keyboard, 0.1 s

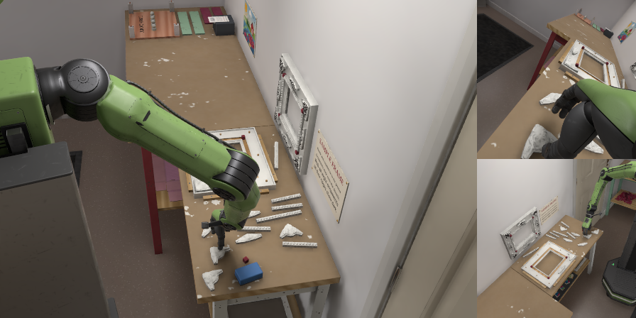R -25 1100 933, -6 100 -7, -21 6 98, 52, tips 15 13 125, 24 80 126, 6 80 126, -10 40 66. Base. Camera 1171, 2 64 77, 100 -3 0

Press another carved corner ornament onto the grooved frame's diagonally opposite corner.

> d3 f15 s2 i1 l1
